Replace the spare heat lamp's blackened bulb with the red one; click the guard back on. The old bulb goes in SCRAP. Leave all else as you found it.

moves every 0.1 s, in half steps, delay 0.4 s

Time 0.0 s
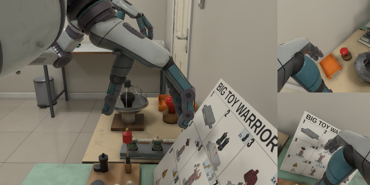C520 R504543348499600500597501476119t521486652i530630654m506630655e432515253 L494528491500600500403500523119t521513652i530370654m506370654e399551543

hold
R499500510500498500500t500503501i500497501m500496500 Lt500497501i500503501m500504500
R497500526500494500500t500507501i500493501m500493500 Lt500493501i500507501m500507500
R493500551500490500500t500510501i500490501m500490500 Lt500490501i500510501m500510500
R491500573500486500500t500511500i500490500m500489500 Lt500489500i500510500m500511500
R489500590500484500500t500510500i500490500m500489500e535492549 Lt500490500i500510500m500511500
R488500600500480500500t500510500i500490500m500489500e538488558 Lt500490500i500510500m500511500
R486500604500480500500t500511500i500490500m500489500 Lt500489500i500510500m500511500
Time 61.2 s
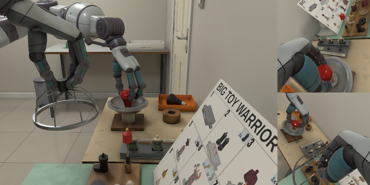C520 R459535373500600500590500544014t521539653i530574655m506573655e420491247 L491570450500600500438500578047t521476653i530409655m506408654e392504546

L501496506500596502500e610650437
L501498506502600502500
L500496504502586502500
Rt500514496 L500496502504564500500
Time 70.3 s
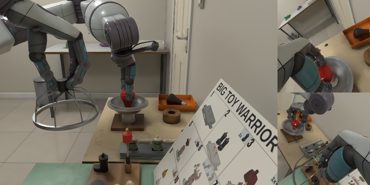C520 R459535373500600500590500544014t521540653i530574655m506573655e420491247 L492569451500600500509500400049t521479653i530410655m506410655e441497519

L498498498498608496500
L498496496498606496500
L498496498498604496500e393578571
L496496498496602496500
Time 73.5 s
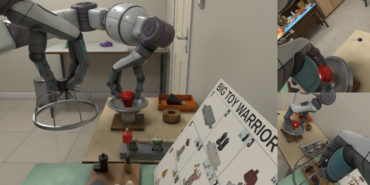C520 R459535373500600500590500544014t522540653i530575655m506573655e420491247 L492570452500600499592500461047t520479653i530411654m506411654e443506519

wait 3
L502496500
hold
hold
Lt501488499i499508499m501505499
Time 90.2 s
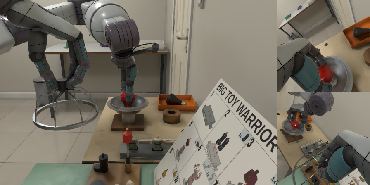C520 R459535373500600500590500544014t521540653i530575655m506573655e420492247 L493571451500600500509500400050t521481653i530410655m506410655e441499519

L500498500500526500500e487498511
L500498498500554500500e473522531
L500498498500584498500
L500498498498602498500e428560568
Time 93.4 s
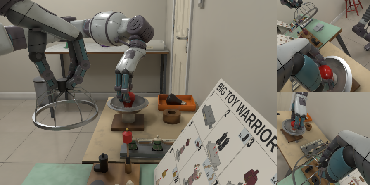C520 R459535373500600500590500544014t521540653i530575655m506573655e420492247 L490572450500600499529500596045t529475653i529410654m505410655e413521541

hold
Lt499501500i500500499m500499500
L500498500500502500500t499502500i500499500m500498500
Lt498506500i500495500m500494500
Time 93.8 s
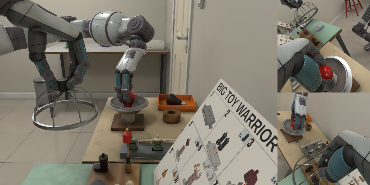C520 R459535373500600500590500544013t522540653i529575655m506573655e420492247 L491571450500600500530500595048t530476654i529408655m505408655e414521540

Lt495508499i500491500m500492499
Lt494507500m501493500
Lt495504500
Lt497501500i500499500
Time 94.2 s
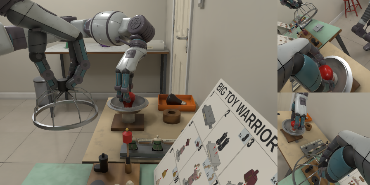C520 R459535373500600500590500544013t522540653i529575655m506573655e420492247 L491571450500600500531500595051t529478654i529406654m505406655e414521540

Lt498500500
L500488500
L500470500
Rt502524492 L500452500500496500500
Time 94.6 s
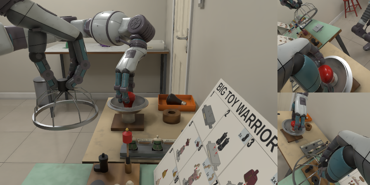C520 R459535373500600500590500544013t522540653i529575655m506573655e420492247 L491571450500600500531500595067t523486653i529398654m506399655e414520540

L500440500502490500500
R505500512 L501428506502480500500
R513500529 L501416514500470500500
R522502556e539484546 L504426536498466500500
R530502577 L508446558498464500500
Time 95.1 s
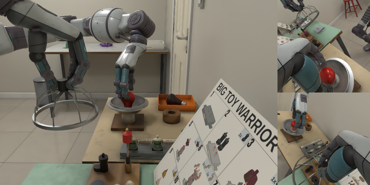C520 R459535373500600500590500544013t522540653i529575655m506573655e420492247 L491566450500600500530500595067t522486653i529398654m506399655e414520540

R538502593 L510468581500462502500
R542504598e562486594 L510478599500460500500
R542504600e558490595 L509486608500462500500
R541502602e554494597 L509484612500462500500
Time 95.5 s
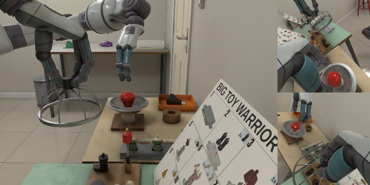C520 R462536378500600500590500544013t522540653i529575655m506573655e425490252 L491550453500600500511500599067t522486653i529398654m506398655e410520542

R542502602e548494600 L511484611502460500500
R544504602e542494600 L511484611502460500500
R542504602e538500599 L511486611502462500500
R543504604t501523492e532500597 L511486611502462500500
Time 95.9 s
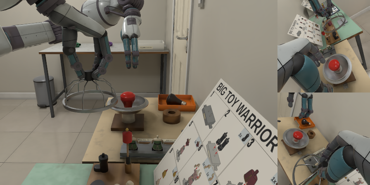C520 R470536398499600499590501544013t522540653i529575655m506573655e438487271 L493545473500600499483500599067t522486653i529398654m506398655e398524546

R543504604e526498602 L511486611502460500500e464506504
R542504602e522502598 L511484611502460498500e466502503
R540510592502500498500e519508591 L511484607502462498500e475504507
R534522581e516518579 L510486599502464500500
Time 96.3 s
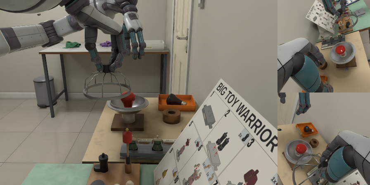C520 R479537419499600499590501544013t522540653i529575655m506573655e447487293 L495541496499600499456500590067t522486653i529398654m506398655e388528549

R526538558e514524555 L510488581502470500500
R515554531e511528527 L508492559504478500500
R507556509e509528507 L505494534504488498500
R502552500e508528499
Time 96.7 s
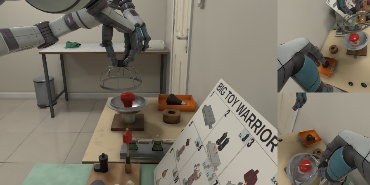C520 R487539441499600499590501544013t522540653i529575655m506573655e452487314 L497538519500600499433500574067t522486653i529398654m506398655e381529550

R502530498e504514496 L500498500
R500512498
L500500500500500500500
hold
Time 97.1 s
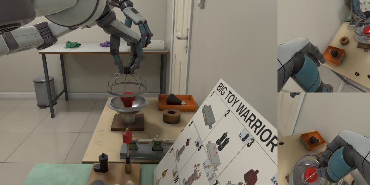C520 R491548449500600499590501544013t522540653i529575655m506573655e454492322 L498537533500600499421500562067t522486653i529398654m506398655e380530550

hold
R500506500
R500516500500500498500
R498522500
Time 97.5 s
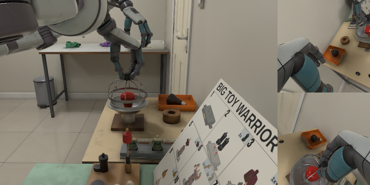C520 R491553449500600500590500544013t522540653i529575655m506573655e455494322 L499537533500600500421500561067t522486653i529398654m506398655e379530550

R498522498500500498500
R500518498
R500514500
R500512500
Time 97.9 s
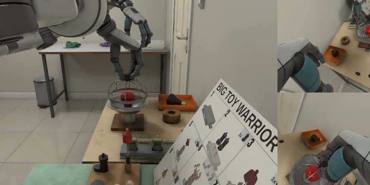C520 R491554449501600500590500544013t522540653i529575655m506573655e455495322 L499537533500600500421500561067t522486653i529398654m506398655e380530550

R500512500
R500512500
R500512500
R500516500
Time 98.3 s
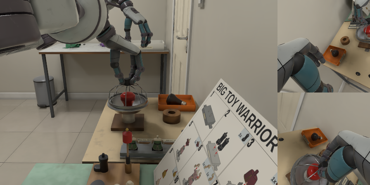C520 R491558449501600500590499544013t522540653i529575655m506573655e456497322 L499537533500600500421500561067t522486653i529398654m506398655e380530550

R500520500
R500524500
R500528500
R500530500e502508500
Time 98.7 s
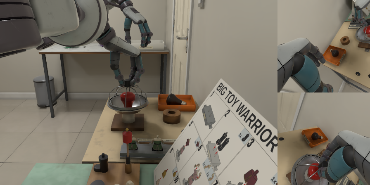C520 R491559449502600500590498544013t522541653i529575655m506573655e456498322 L498536533500600500421500561067t522486653i529398654m506398655e380530550

Re500502504
Le500502500
hold
hold
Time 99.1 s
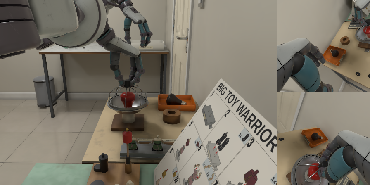C520 R491560449502600500590498544013t522541653i529575655m506573654e456499322 L498536533500600500421500561067t522486653i529398654m506398655e379530550

R500520498
R500510500
R500502500
R500494498
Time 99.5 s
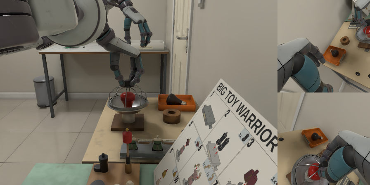C520 R491560449503600501590497544013t522541653i529575655m506573654e456497322 L498536533500600500421500561067t522486653i529398654m506398655e379530550

R500492498
hold
hold
R500498500t502518495i500487496m500494498
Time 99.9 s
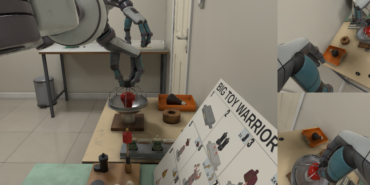C520 R491560449502600500590498544013t522541653i529575655m506573654e456497322 L499537533500600500421500561067t522486653i529398654m506398655e379530550

R500500500t500506499i500496499m500498499
Rt500499500i500501500m500501500
hold
Ri499501500m500501500
Rt500500499m500501500
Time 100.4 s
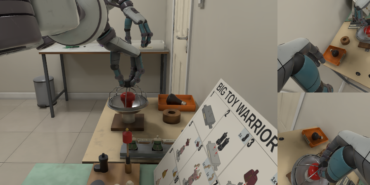C520 R491559449502600500590499544013t522540653i530575655m506573655e456497322 L499537533500600500421500561067t522486653i529398654m506398655e379530550

Rt500498500i500503500m500503500
R500498498t500493499i500507499m500509499
R500484498t500490500i500511499m500512499
R498466500t500489500i500510499m500512500
R496444496t500489500i500509500m500510500
R489432489t500489500i501509500m500510500e489462489
R471434467t500490500i500509500m500510500e484456465
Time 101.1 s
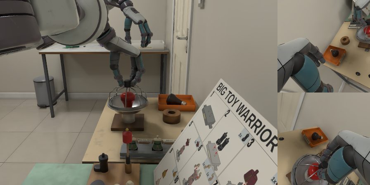C520 R491559449501600500590499544023t522536653i529580655m506578655e456497322 L499537533500600500421500561067t522486653i529398654m506398655e379530550

R450446443t500494500i500507500
R440458428m500503500
R438466424
R443472429e477476430
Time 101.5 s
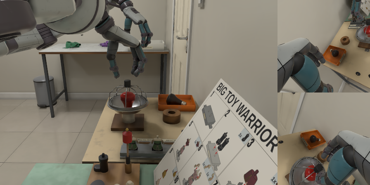C520 R490549448502600500590499544050t522523653i529592654m506593654e454492320 L499537533500600500421500561067t522486653i529398654m506398655e379530550

R449474437e476474440
R459478452
R471484467
R484496483
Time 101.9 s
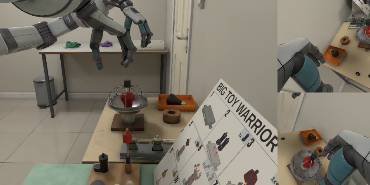C520 R479539434502600500590498544062t521517653i530599654m506599654e451486307 L499536533500600500421500562067t522486653i529398654m506398655e379530550

R495500494
hold
hold
hold
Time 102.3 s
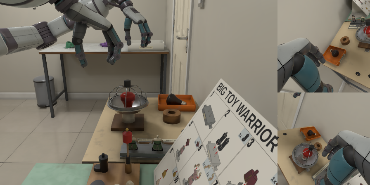C520 R470534424502600500590498544062t521517653i530599654m506599654e447482296 L498536533500600500421500561067t522486653i529398654m506398655e379530550

hold
hold
hold
hold
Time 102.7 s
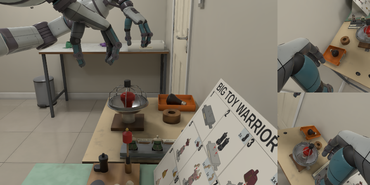C520 R469534423502600500590499544062t521517653i530599654m506599654e446482295 L499537533500600500421500561067t522486653i529398654m506398655e379530550

hold
hold
hold
hold
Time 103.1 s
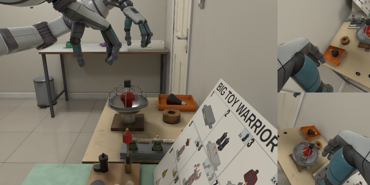C520 R469534423501600500590499544062t521517653i530599654m506599654e446482295 L499537533500600500421500561067t522486653i529398654m506398655e379530550

hold
hold
hold
hold
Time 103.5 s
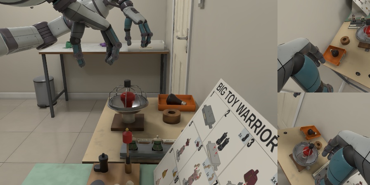C520 R469534423501600500590499544062t521517653i530599654m506599654e446482295 L499537533500600500421500561067t522486653i529398654m506398655e379530550

done
